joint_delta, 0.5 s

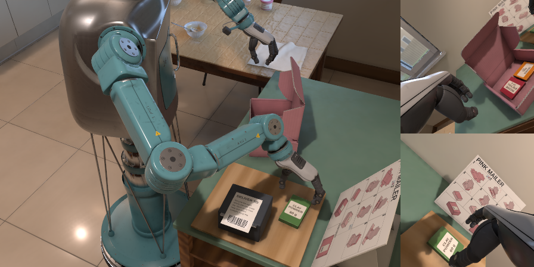R joints 52 55 -61 105 28 -76 75, 525 -332 902, 1 -1 -100, 90 -43 2, 78, tips 15 0 125, 21 93 126, 4 93 125. L joints 57 56 -63 136 35 -81 62, 432 185 991, 7 -1 -100, -98 18 -7, 22, tips 16 -28 124, 21 -66 125, 5 -65 125. Torso joints 345. Base. Camera 345 -1098 1780, -8 74 -66, 100 9 -2

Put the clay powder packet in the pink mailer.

R453463485436440553529496t500502500i500498500m500498500 L500500500500500500500499t500500500i500500500m500500500 B500500500
